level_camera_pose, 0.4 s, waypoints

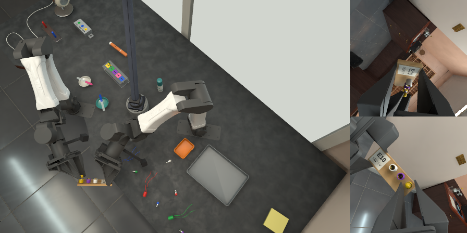R -332 910 125, 39 28 -88, -30 -86 -41, 23. L -241 957 111, -51 30 -81, 26 -84 -48, 43. Camera 1896, 0 93 36, 100 0 0
R417727281539528412470414459023 L440739278449530419526416452043

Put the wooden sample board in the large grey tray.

R418727281540549423516413453023 L440739278449530419526416452038
